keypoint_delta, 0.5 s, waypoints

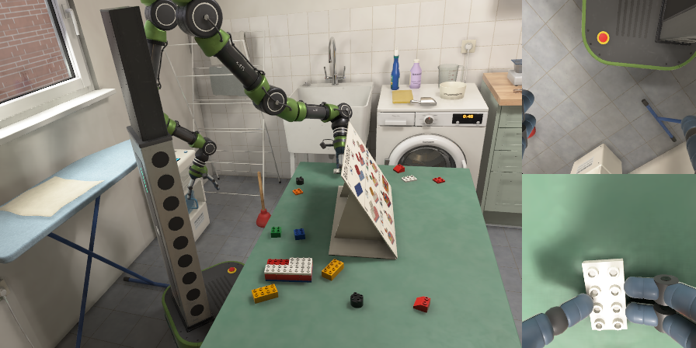R 255 743 1453, -1 100 -7, 16 7 98, 24, tips 0 -21 129, 12 20 131, -12 20 131. L -387 905 1693, 4 100 1, -89 4 -46, 126, tips 0 75 145, 12 -74 147, -12 -74 147. Base. Camera 1627, -5 44 89, 99 11 0

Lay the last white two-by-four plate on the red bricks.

R497481496502501517497499483t500504498i500496498m500496498 L500500500501500500501500500i500500500m500500500 B500500500
